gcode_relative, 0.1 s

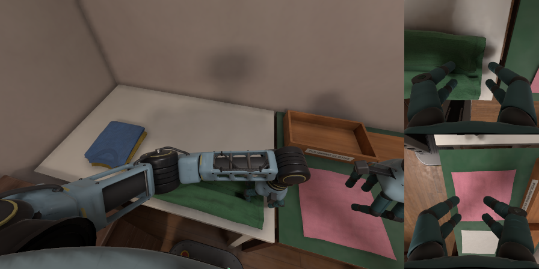R 345 -327 190, 0 0 -100, 100 -2 0, 40, tips 19 -28 131, 19 28 131, -19 28 131, -19 -28 131. L 344 -125 39, 0 4 -100, -2 -100 -4, 56, tips 19 36 131, 19 -36 131, -19 -36 131, -19 35 131. Base. Head 14 52. Camera 126 16 595, 60 15 -78, 25 -97 0

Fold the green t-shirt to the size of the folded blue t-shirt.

T1 G91 G1 X0.0 Y0.0 Z0.0 A0.0 B0.0 C0.0 S40.5
T2 G91 G1 X0.0 Y0.0 Z0.0 A0.0 B0.0 C0.0 S58.0
